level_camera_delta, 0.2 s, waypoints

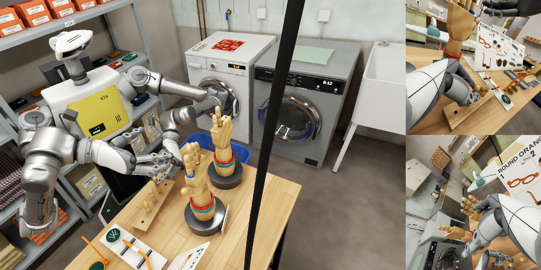R -179 404 461, 64 28 71, 64 32 -70, 104, tips 9 -10 133, 25 112 135, 7 113 135, -11 113 131. L -237 629 525, -59 55 -59, -70 2 71, 2, tips 16 -37 134, 17 -63 136, 7 -48 76, -11 -43 67. Base. Camera 728, -8 65 76, 99 12 0

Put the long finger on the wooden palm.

R500500500500500500500 L499483501500500500498t502483494i503518493m500500497r500500497
